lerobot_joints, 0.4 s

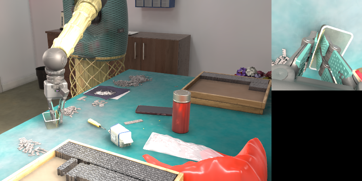R joints 107 26 -47 57 -139 59 -40, 718 -867 27, -2 -6 -100, -39 -92 6, 10. Torso joints 555. Camera 1656 -1423 495, -64 69 -32, 73 68 0
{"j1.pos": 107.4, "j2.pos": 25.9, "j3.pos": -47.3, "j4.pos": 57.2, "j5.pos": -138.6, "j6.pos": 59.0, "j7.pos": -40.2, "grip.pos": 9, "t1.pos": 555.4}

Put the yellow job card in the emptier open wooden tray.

{"j1.pos": 108.3, "j2.pos": 25.8, "j3.pos": -47.3, "j4.pos": 57.6, "j5.pos": -138.4, "j6.pos": 59.6, "j7.pos": -40.5, "grip.pos": 7, "t1.pos": 555.4}
